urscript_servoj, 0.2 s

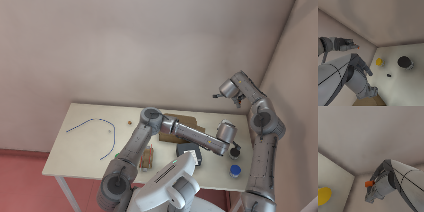R joints 104 29 -116 44 -96 61 -141, 851 -196 998, -3 -48 -88, 100 -9 2, 4, tips 17 37 122, 19 66 124, 7 48 72, -11 45 64. L joints 83 17 -78 101 39 -95 73, 630 -116 960, 15 30 -94, -94 34 -5, 22, tips 14 -24 134, 17 -76 136, 7 -47 80, -11 -43 71. Torso joints 681. Base. Camera -240 -11 2061, 65 17 -74, 27 -96 2
servoj([1.8177, 0.5047, -2.0202, 0.7651, -1.6724, 1.0677, -2.4569]) # right
rq_move(246) # right
set_thumb([0.017, 0.037, 0.122]) # right
set_index([0.019, 0.066, 0.124]) # right
set_middle([0.007, 0.048, 0.072]) # right
set_ring([-0.011, 0.045, 0.064]) # right
servoj([1.4457, 0.2990, -1.3629, 1.7617, 0.6868, -1.6663, 1.2716]) # left
rq_move(201) # left
set_thumb([0.014, -0.024, 0.134]) # left
set_index([0.017, -0.076, 0.136]) # left
set_middle([0.007, -0.047, 0.080]) # left
set_ring([-0.011, -0.043, 0.071]) # left
set_torso([0.681])
set_base([0.000, 0.000, 0.0000])

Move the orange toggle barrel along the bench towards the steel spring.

rq_move(255) # right
set_thumb([0.015, 0.041, 0.121]) # right
set_index([0.019, 0.062, 0.122]) # right
set_ring([-0.011, 0.045, 0.063]) # right
servoj([1.4756, 0.1238, -1.4569, 1.4585, 0.6779, -1.6773, 1.2989]) # left
rq_move(229) # left
set_thumb([0.015, -0.035, 0.131]) # left
set_index([0.018, -0.060, 0.131]) # left
set_middle([0.007, -0.047, 0.078]) # left
set_ring([-0.011, -0.044, 0.070]) # left
set_base([0.000, 0.000, -0.0001])
